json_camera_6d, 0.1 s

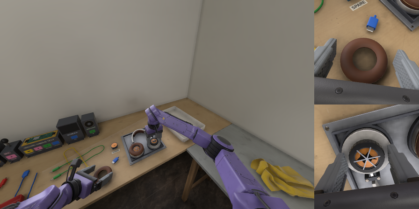R -19 227 660, 0 86 51, -90 22 -38, 66. L -267 322 497, 25 16 96, 95 16 -27, 94. Base. Camera 571, 0 -86 -51
{"right": {"position": [-0.019, 0.227, 0.660], "rotation": [0.435, 0.458, -0.776, -0.900, 0.219, -0.376], "gripper": 0.066}, "left": {"position": [-0.267, 0.322, 0.497], "rotation": [0.200, -0.973, 0.113, 0.948, 0.163, -0.274], "gripper": 0.094}, "base": [0.000, 0.000, 0.000]}

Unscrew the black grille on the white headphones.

{"right": {"position": [-0.020, 0.228, 0.660], "rotation": [0.431, 0.459, -0.777, -0.902, 0.218, -0.372], "gripper": 0.066}, "left": {"position": [-0.270, 0.308, 0.478], "rotation": [0.200, -0.973, 0.113, 0.948, 0.163, -0.274], "gripper": 0.094}, "base": [0.000, 0.000, 0.000]}
